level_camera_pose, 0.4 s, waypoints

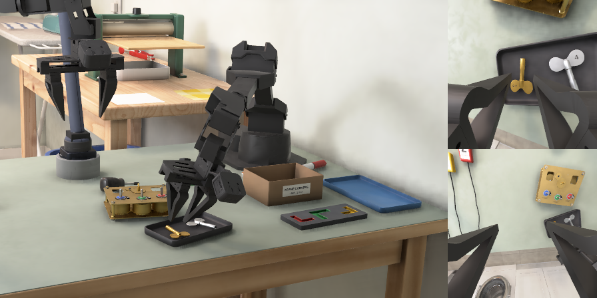R -245 287 1327, 2 100 2, 89 -3 45, 66. L -61 470 1299, -36 93 10, 80 25 54, 30. Camera 1248, 1 25 97, 100 -4 0
R439572582502600502589497545066 L485618575464593510580525554030

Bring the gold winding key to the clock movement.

L485619574465593508580525555019
